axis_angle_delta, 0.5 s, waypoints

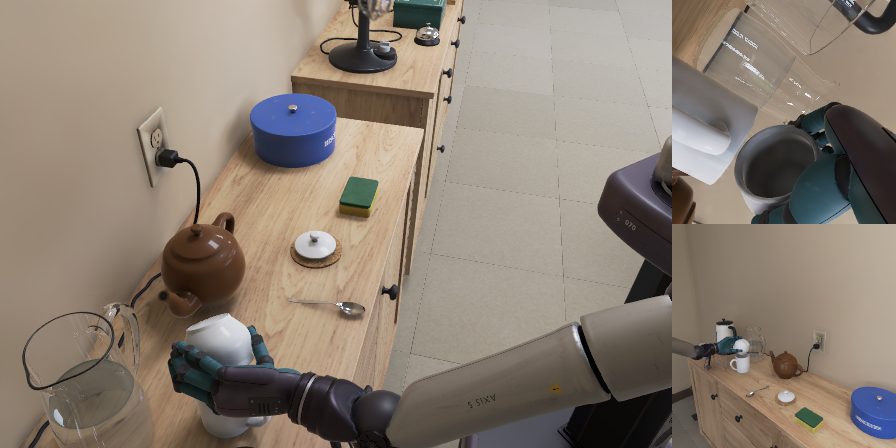R 716 -185 150, 1 -100 -3, 100 1 4, 82, tips 15 -1 125, 21 98 127, 5 94 126, -12 93 122, -27 93 108. Camera 821 297 750, -39 -66 -64, -86 50 0

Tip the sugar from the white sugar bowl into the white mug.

position: 0.0 -0.4 0.1; rotation: 0.88 0.04 -0.48 3.2; gripper: 6.7; thumb: 0.0 3.1 -0.1; index: 0.0 -0.9 0.2; middle: -0.1 -1.0 -0.1; ring: 0.0 0.0 0.0; little: 0.0 0.1 -0.1
